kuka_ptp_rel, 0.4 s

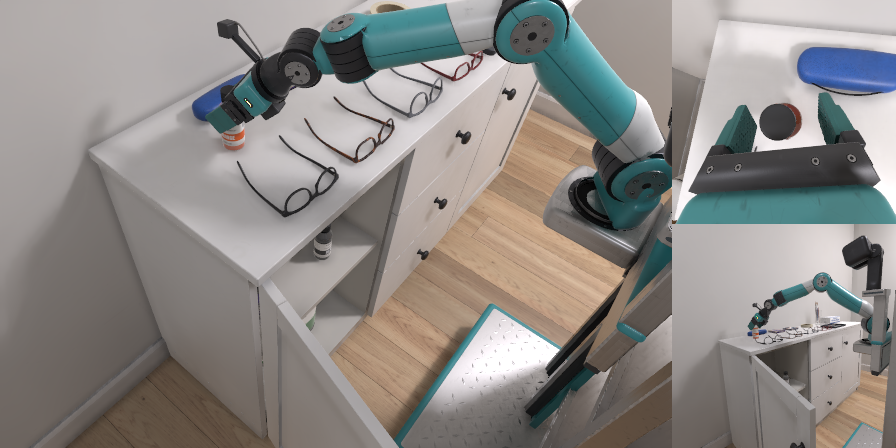R joints -36 44 71 13 19 8, 824 262 882, 68 23 -70, 33 -94 0, 77. Torso joints 490. Camera 262 741 1423, 36 -55 -75, -78 -62 8

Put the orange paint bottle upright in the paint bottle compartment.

PTP_REL {A1 0.12, A2 0.91, A3 -1.62, A4 -0.04, A5 0.69, A6 -0.22}
